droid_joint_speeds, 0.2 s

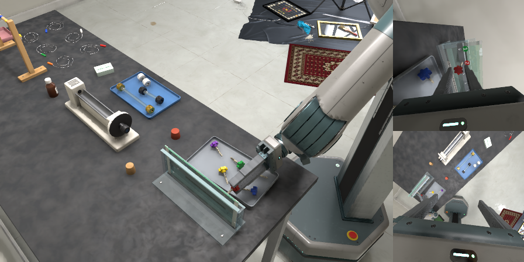R joints 112 2 -94 59 -69 98 -122, 675 49 583, 0 0 -100, 0 -100 0, 128. L joints 53 39 -131 105 -7 -114 -116, 476 428 76, 69 65 -30, 21 22 95, 38. Torso joints 911. Camera 507 1005 888, 10 -69 -72, -99 -12 -1

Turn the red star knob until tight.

[0.00, 0.00, 0.00, 0.00, 0.00, 0.00, 0.00, 0.00, -0.10, 0.07, 0.18, 0.01, -0.12, 0.02, 0.42, 0.70, 0.000]
